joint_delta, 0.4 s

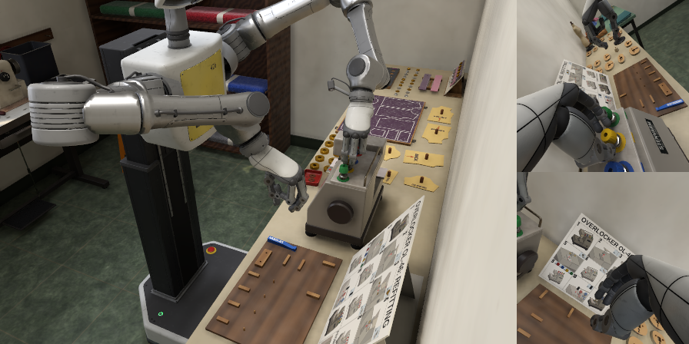R joints 106 91 -100 131 -109 59 -111, 496 -276 290, 0 0 -100, 100 1 0, 24, tips 15 31 134, 25 71 135, 7 71 135, -11 43 71. L joints 114 49 -125 103 -22 21 123, 569 5 269, 0 0 -100, -21 98 0, 26, tips 15 -29 134, 26 -71 135, 7 -71 135, -11 -43 71. Torso joints 710. Base. Camera 804 -996 894, -38 74 -55, 90 44 -4

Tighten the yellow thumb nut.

R500500500501500500500501t500500500i500501500m500500500r500500499 L500500500502499498499488t501493500i500504500m500507500r500500500 B500500500
